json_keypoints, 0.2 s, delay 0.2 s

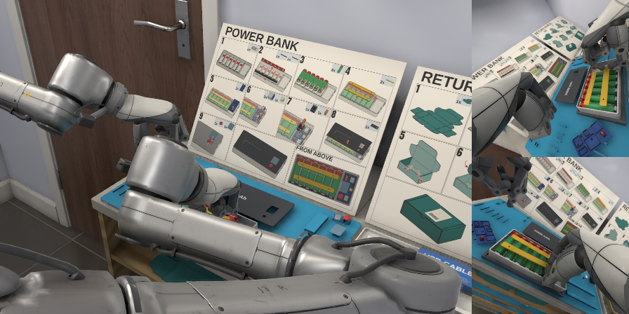R 561 -36 46, 10 5 -99, 100 1 10, 0, tips 18 40 123, 19 61 125, 7 48 68, -11 46 60. L 635 129 82, 19 -18 -97, -72 64 -26, 0, tips 22 -47 87, 19 -51 134, 6 -47 80, -11 -43 72. Base. Camera 65 -489 604, 66 53 -53, 63 -78 0
{"right": {"points": [549.9, -42.5, 165.6, 551.5, -36.1, 45.4, 571.4, -36.0, 47.3], "thumb": [17.8, 39.8, 122.7], "index": [19.1, 61.1, 124.6], "middle": [6.8, 48.0, 68.1], "ring": [-11.0, 46.0, 59.9]}, "left": {"points": [611.6, 149.8, 197.7, 627.4, 135.0, 79.2, 641.8, 122.1, 84.4], "thumb": [22.4, -47.3, 86.7], "index": [18.7, -50.7, 134.2], "middle": [6.3, -46.8, 80.1], "ring": [-10.6, -43.4, 71.6]}, "base": [0.0, 0.0, 0.000]}

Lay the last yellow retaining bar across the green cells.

{"right": {"points": [553.5, -48.9, 158.7, 551.7, -36.3, 39.0, 571.6, -36.5, 40.3], "thumb": [18.9, 48.9, 119.7], "index": [21.1, 51.8, 119.6], "ring": [-11.0, 45.7, 60.5]}, "left": {"points": [611.5, 149.8, 197.4, 627.3, 135.0, 79.0, 641.7, 122.2, 84.2], "thumb": [22.4, -47.4, 87.0], "index": [18.2, -52.5, 135.1], "middle": [6.3, -46.8, 80.0], "ring": [-10.6, -43.4, 71.5]}, "base": [0.0, -0.1, 0.000]}
